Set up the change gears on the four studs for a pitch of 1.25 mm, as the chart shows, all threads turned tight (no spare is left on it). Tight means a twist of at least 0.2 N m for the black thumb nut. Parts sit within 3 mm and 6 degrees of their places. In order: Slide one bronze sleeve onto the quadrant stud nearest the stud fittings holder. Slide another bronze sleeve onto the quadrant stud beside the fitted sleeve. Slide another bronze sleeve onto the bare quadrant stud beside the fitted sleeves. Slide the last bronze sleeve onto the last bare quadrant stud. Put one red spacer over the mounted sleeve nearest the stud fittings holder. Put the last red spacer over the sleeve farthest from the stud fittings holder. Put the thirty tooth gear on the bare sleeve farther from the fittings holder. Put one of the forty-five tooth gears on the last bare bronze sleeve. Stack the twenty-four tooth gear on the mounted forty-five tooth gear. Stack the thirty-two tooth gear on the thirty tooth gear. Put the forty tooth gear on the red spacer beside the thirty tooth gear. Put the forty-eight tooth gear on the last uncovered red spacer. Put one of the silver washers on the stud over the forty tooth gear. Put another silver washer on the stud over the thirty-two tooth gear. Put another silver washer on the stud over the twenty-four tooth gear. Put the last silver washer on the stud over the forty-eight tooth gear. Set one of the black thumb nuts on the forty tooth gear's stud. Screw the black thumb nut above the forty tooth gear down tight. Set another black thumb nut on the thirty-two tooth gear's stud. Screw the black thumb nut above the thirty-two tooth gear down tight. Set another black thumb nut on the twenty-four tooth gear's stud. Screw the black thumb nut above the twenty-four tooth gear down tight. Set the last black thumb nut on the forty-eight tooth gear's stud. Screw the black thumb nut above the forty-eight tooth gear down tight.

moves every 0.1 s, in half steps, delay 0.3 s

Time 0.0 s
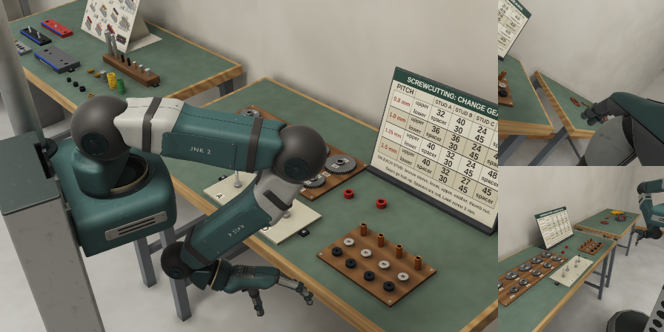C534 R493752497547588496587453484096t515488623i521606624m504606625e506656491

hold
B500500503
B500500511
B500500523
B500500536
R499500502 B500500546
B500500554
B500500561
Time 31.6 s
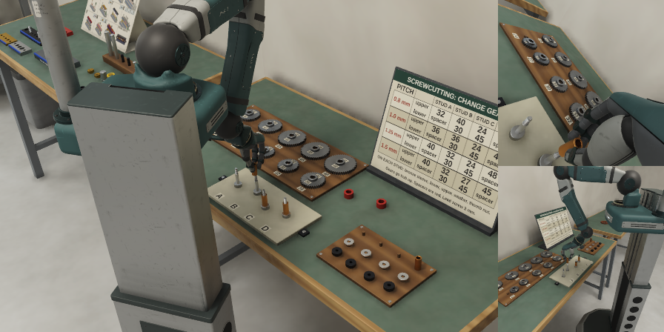C534 R478766645501600502554498584007t515534624i524557625m507555626e486634649

R500540500i497490496
R501540498t502517494
R500534500i497489496
R500520500
hold
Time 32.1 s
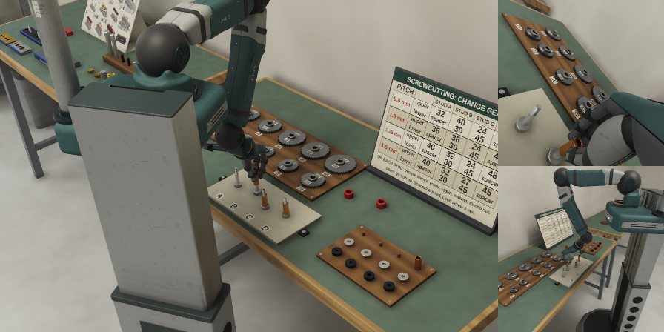C534 R478775645501600502554498584007t515534624i524557625m507555625e486643650

Rt502518493
Rt502519493i498488495m499493497
Rt501515496i498491497m499495498
Rt500505499i499497499m500498499
Rt500499500i500501500m501501500
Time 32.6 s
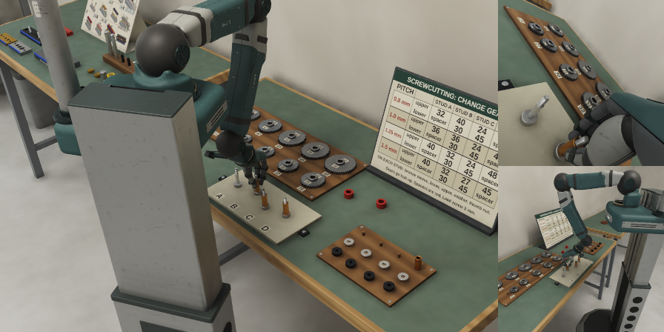C534 R478780645501600502554498584007t516535624i524558625m507555625e486648649

Rt500497500i500503500m501504500
Rt500495500i500505500m500505500
Rt500493500i500507500m500511500
Rt500496500
Rt500499500i500503500m500505500
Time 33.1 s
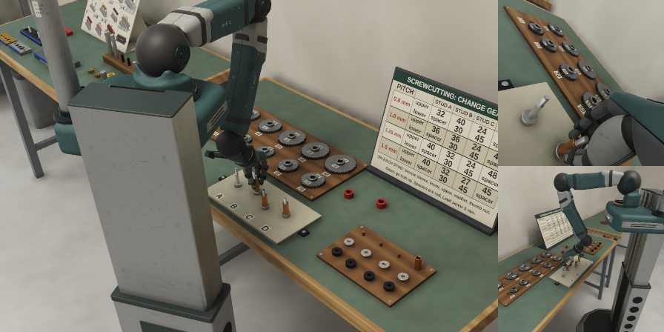C534 R478780645501600502554498584012t515532625i524560626m507557625e486648649

R500498500
R500488500i500499500
R500474500
R500456500
R504442497500502500500t500496500i500505500m500505500
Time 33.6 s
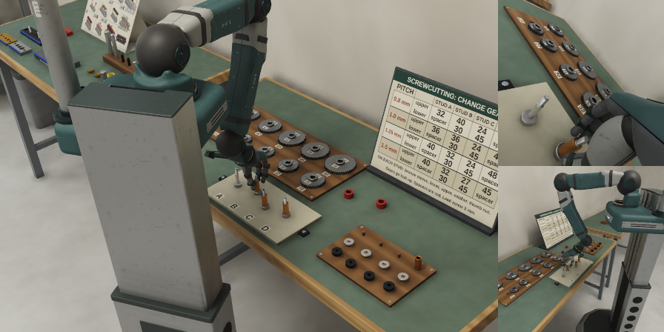C534 R478779645501600502554498584024t515528625i524566626m507566625e486648649

R520438483500510500500
R539446466500520500500t500496500
R556468450500528500500
R568488440500534500500
R571500437500536500500
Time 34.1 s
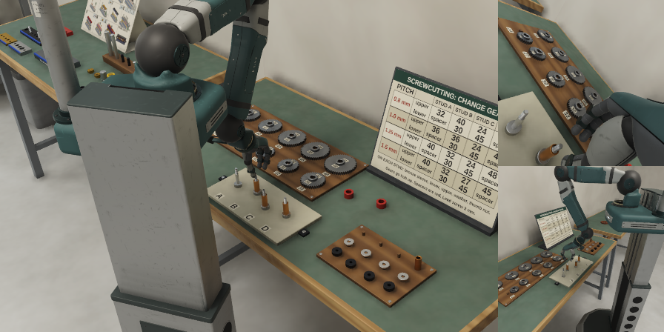C534 R481766642501600502558498581030t515525625i524569626m507570625e488636648

R572502435498534499500
R573502434498534499500
R574504432500536500500
R578506429500536500500
R579508430498534499500
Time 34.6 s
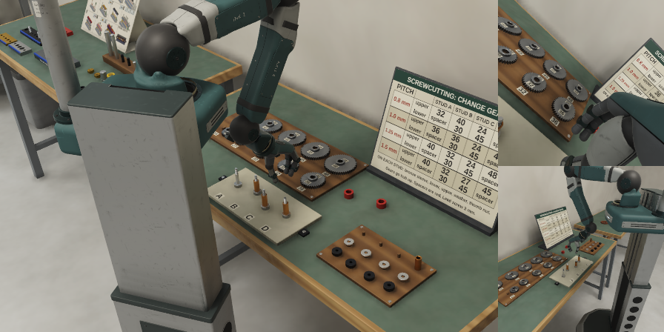C534 R499763626502600501581498559032t515523625i524570626m507571625e506632630

R578510429498532499500
R579512427498530499500
R578512429498528499500
R578512429500528500500
R578514429500526500500
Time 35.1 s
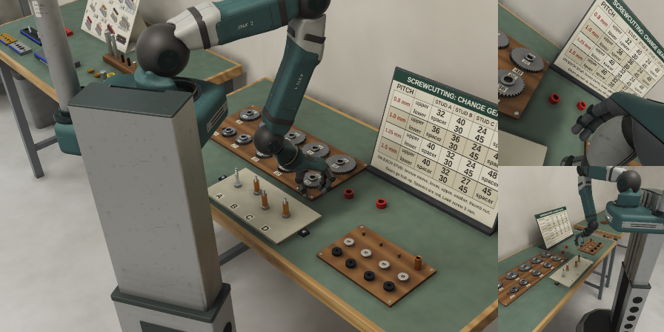C534 R520766607502600501595498530032t515523625i524570626m507571625e519630606

R578514429498522499500
R577514427498520499500
R577514427499520497500
R576512428501520498500
R575512430500518500500
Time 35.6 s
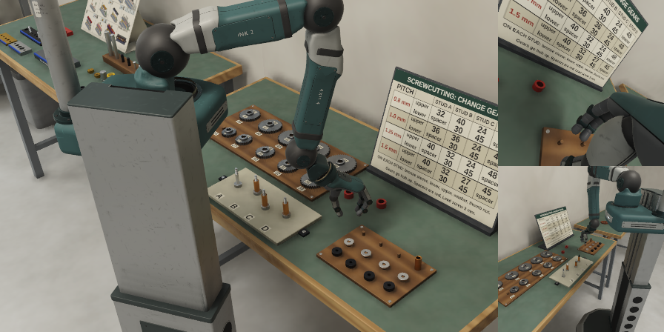C534 R541770588501600500600499507032t515523625i524570626m507571625e524630585

R576514428498516499500
R575514430498514499500
R574512432500512500500
R568512435500512500500
R553510448498508499500
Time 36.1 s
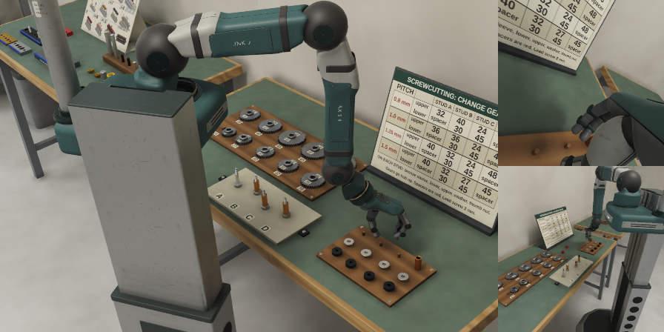C534 R561774569502600500599498489032t515523625i524570626m507571625e524633570

R535506466498506499500
R518502482
hold
hold
hold
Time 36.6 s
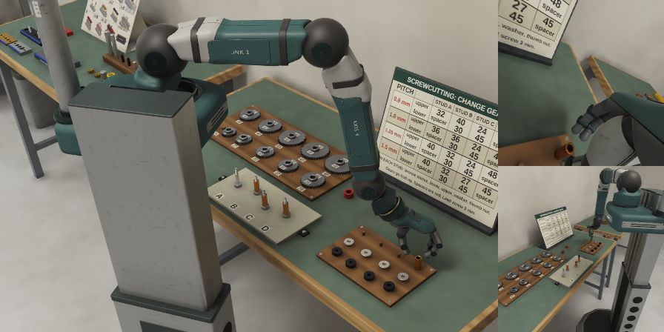C534 R576776556502600500598498481032t515523625i524570626m507571625e524639562

R500512500
R500526500
R499530502500500500500
R499526502
R499516502
R500504500
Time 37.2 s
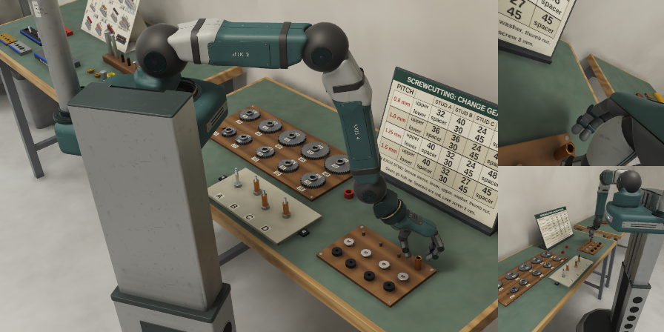C534 R576779555502600499598498481032t515523625i524570626m507571625e524642562

hold
Rt500507500i500494500m499495500
hold
Rt500507500i500494500m500495500
Rt500505500i500494500m500495500
Rt500505500i500494500m500495500
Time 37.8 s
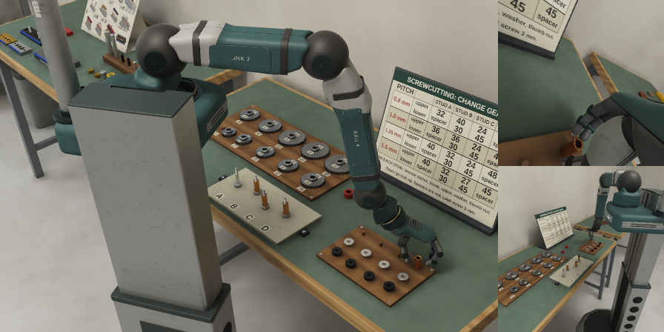C534 R576782556502600500598498481030t515524625i524569626m507570625e524645562

Rt500505500i500493500m500495500
Rt500505500i500493500m500495500
Rt500501499i500498499m500495500
Rt500500499m500495500
Rt501510497i499494498m500498498
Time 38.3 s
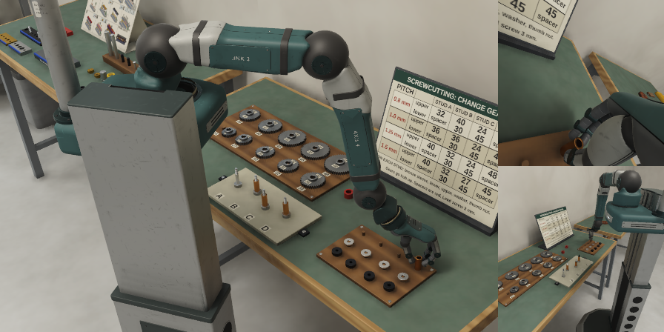C534 R576782556502600500598498481012t515533625i524559626m506561625e524645562

Rt502518495i498491498m500496497
hold
R500500500i498491497m500494497
Rt502514495
Ri498490496
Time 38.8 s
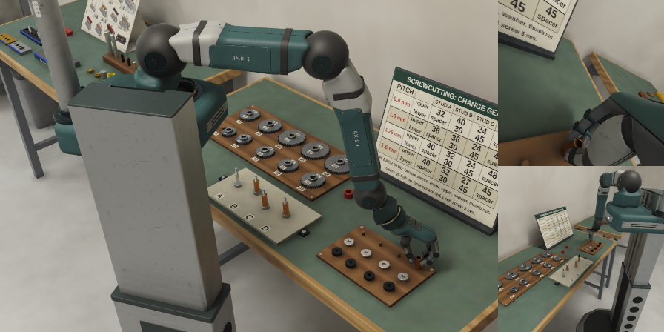C534 R576782556502600500598498481008t515535624i525557626m506559625e524645562

hold
hold
R500484500
R496466503
R477454520500498500500
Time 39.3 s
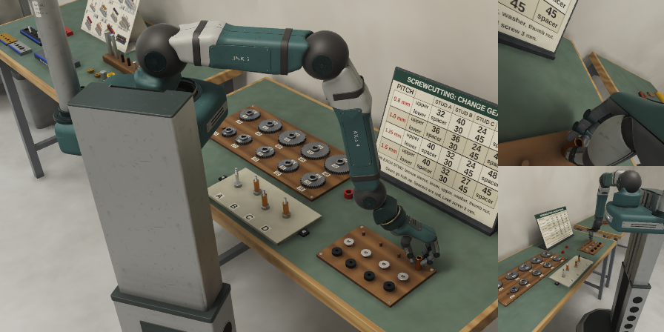C534 R576783556502600500598498481007t515536624i525556626m507559625e524645562

R454454539500494500500
R436466557500490500500t503516495
R424480567500486500500t503517494i497490497m499493497
R420488572500484500500t504519493i497489496m499492496
R418490571500484500500t504520492m499491496
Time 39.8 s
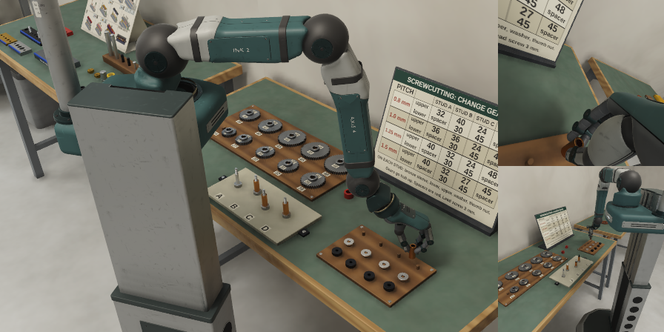C534 R571774560502600500599498484007t514536624i525556626m507559625e524635564

R419490574502484501500
R418490575502482501500t504519493
R419490574499480502500
R419490574499478502500
R416490574500476500500
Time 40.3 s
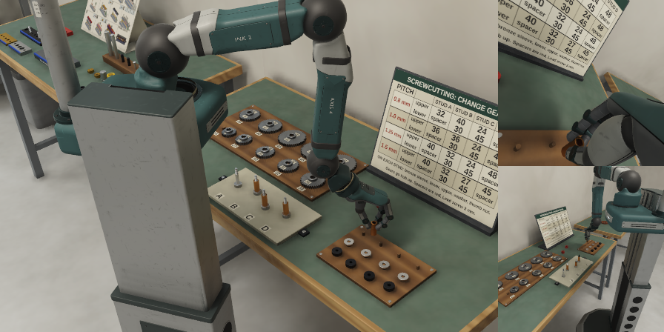C534 R549770579503600500600497498005t515537624i525555626m506559625e524630576

R416490574500474500500
R418488575502472501500
R418488575502470501500
R416490574502468501500
R416490574500466500500
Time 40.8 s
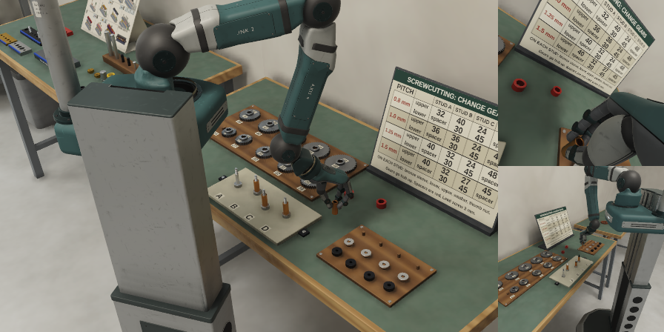C534 R527767598503600500598497520005t516537624i525555626m506559625e523630594

R419490574500464500500
R420490572502464501500
R421490570501462503500t502518493i496489495
R421490568499462502500
R424490567502462501500
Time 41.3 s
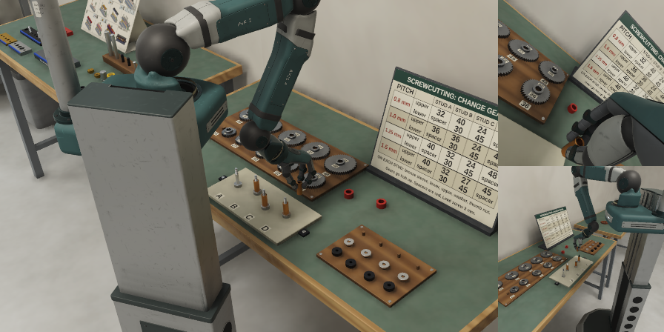C534 R505764618503600501587497549005t516537624i525555626m506559625e514632619

R424492567502462501500
R424498567502462501500
R422504566502464501500
R423512565501464503500
R426516564500466500500
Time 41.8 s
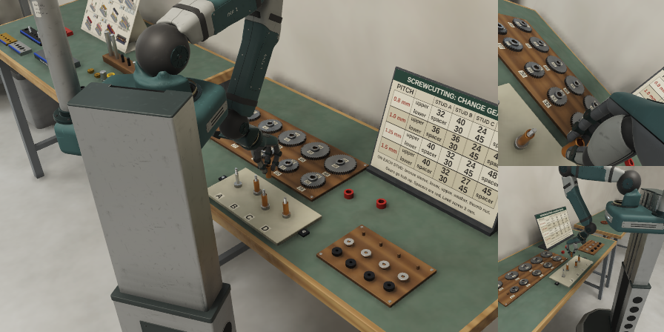C534 R485761636502600501565498576005t515537624i525555625m506559625e495630642

R439514550500472500500
R457510537502482501500
R478504518t503515495i497490496m500492496
R493500505t503512496i497491497m500493497
R497500501
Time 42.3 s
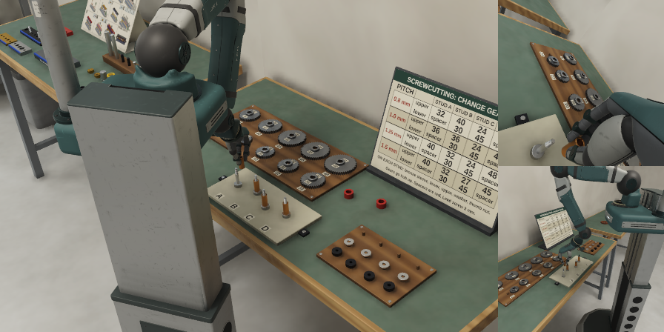C534 R466764653501600502537498593005t515537624i525555625m506559625e472631656

R497500501500498500500
hold
hold
R500508500t501514495
R497518501
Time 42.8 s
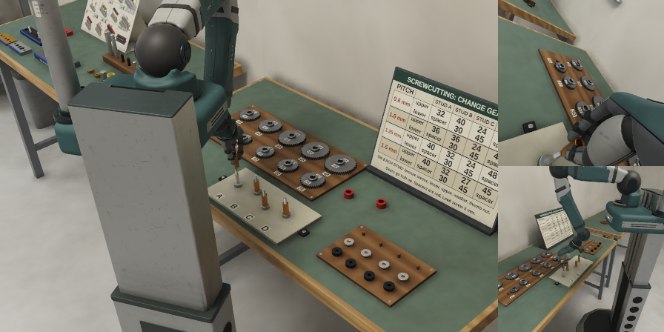C534 R463765656501600502534498594006t516536624i524556626m506559625e468631658

R498528499t501515495m500493497
R500534500i498490496
R501538498t501516495
R501540498m500492497
R500540500t501517494
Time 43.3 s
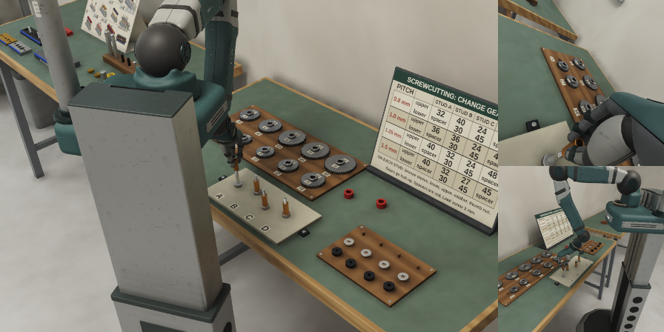C534 R463768656501600502533498594006t516536624i524556626m506559625e468635658

R500536500m500492496
R500520500
R500506500t502514495i497492497m500493497
hold
hold
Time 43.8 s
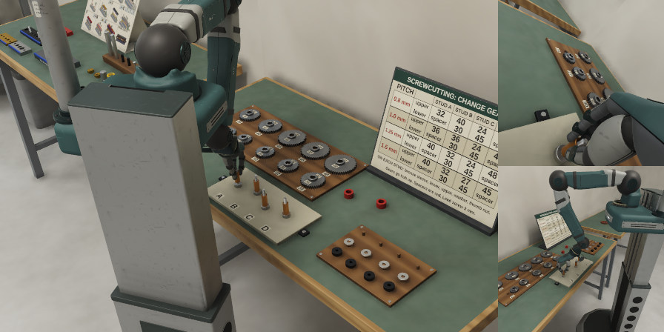C534 R463779656501600502533498594006t515536624i525555625m506559625e468646658

Rt501507498i499496499m500496499
Rt500501500i501500500m500499500
Rt500498500i501502500m500502500
Rt500496500i500504500m500504500
Rt500493500i501511500m500508500
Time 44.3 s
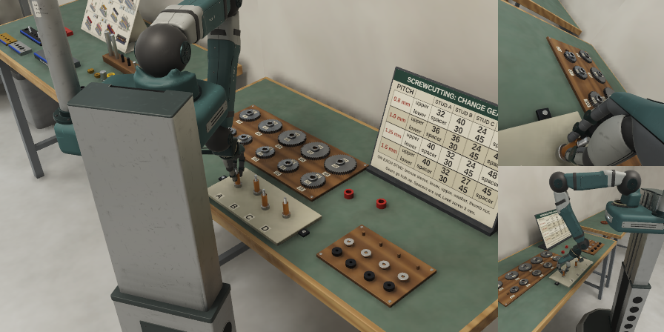C534 R463780656501600502533497594008t515535625i524556626m507559625e468646658

Ri499510500m500508500
Rt500497500i499506500m500502500
Ri499501500
R500494500
R500480500
R500464500
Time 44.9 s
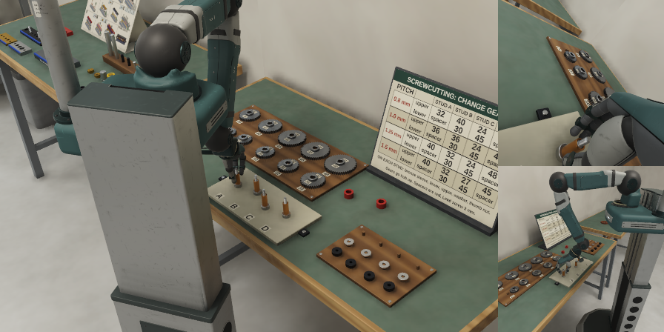C534 R463780656501600502533498594024t515528625i524566626m507568625e468646658

R500450500
R513440496500504500500t500490500i500509500m500510500
R538440490498514499500
R565456486499522502500
R585480482500530500500
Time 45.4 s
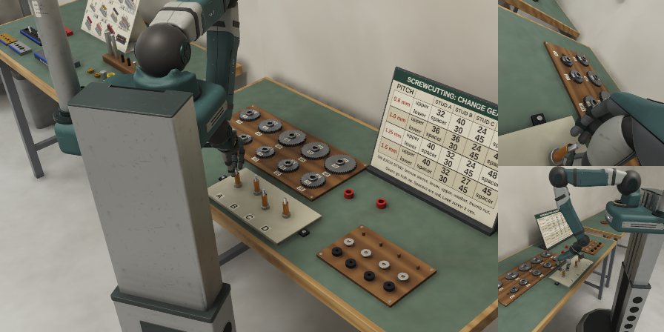C534 R463772656501600502533497594023t515528625i524566626m507566625e468639658

R596498478500532500500
R600506478500532500500
R601508477500530500500
R601510477501528498500
R601512477500528500500
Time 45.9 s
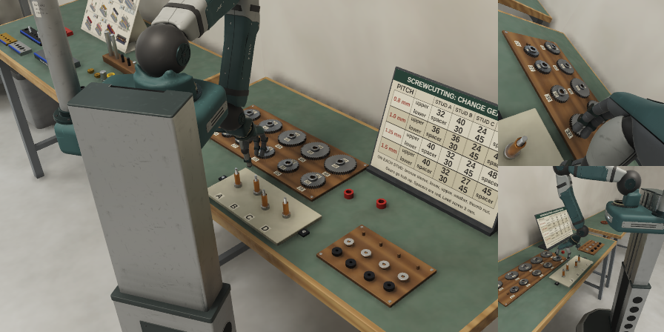C534 R481763651501600502553498585042t515518625i524575626m507576625e484628650

R601514477498526499500
R601514477498524499500
R597516475500522500500
R597522475501522498500
R595532476501520498500
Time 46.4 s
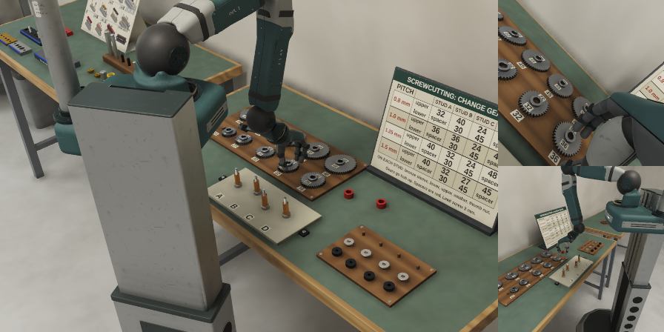C534 R508766646501600501574498567042t515518625i524575626m507576625e502628635

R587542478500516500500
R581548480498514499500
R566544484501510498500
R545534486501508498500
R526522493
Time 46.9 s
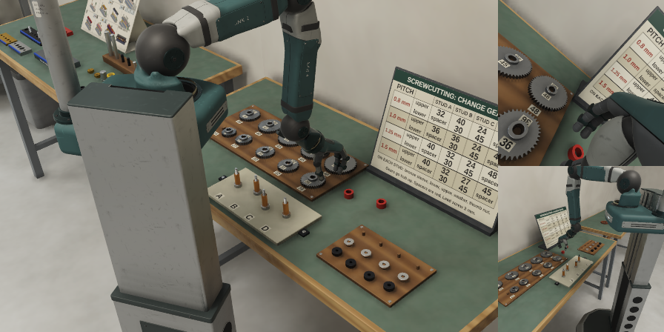C534 R533774639501600501586498552042t515518625i524575626m507576625e512634622

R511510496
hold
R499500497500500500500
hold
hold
